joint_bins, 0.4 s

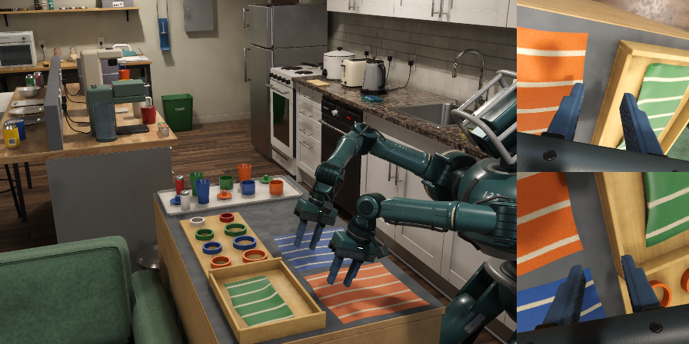R joints 117 23 -113 80 -78 67 -39, 594 -102 107, 35 7 -93, 93 3 36, 39. L joints 116 25 -111 82 -79 69 -34, 584 107 104, 34 -8 -94, 94 3 34, 38. Torso joints 266. Base. Camera 1114 1222 811, -26 -91 -32, -96 29 -2

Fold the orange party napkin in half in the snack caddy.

126 135 129 152 143 141 138 103 130 140 123 154 147 137 138 102 128 128 128 128
